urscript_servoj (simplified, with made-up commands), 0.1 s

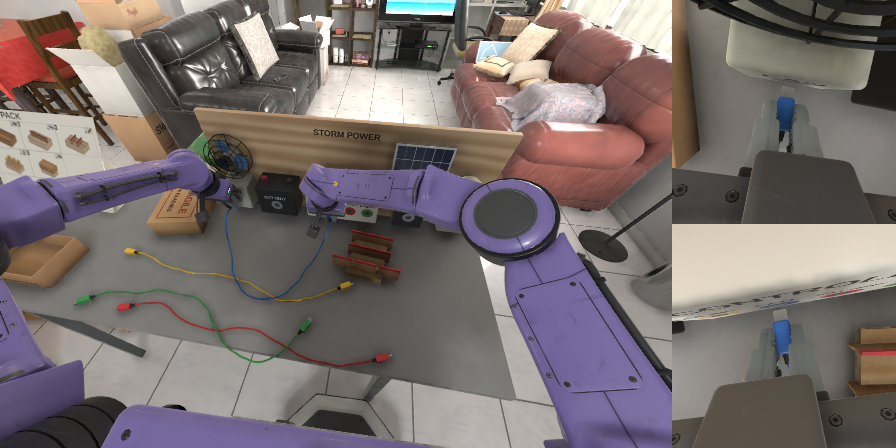R joints 108 -9 55 63 81 68 -124, 612 79 86, 42 -2 -91, -5 -100 0, 14. L joints 119 56 42 87 -67 -54 37, 628 387 87, 42 -2 -91, -5 -100 0, 14. Torso joints 703. Base. Camera 128 9 616, 65 7 -76, 11 -99 0
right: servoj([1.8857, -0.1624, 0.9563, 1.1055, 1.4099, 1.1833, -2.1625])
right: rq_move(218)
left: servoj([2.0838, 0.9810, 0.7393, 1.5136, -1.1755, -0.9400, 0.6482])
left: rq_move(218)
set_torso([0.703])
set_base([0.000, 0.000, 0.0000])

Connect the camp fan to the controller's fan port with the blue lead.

right: servoj([1.8601, -0.1777, 0.9552, 1.0381, 1.4207, 1.1875, -2.2109])
right: rq_move(255)
left: servoj([2.0395, 0.9518, 0.7772, 1.4567, -1.1543, -0.9438, 0.6247])
left: rq_move(255)
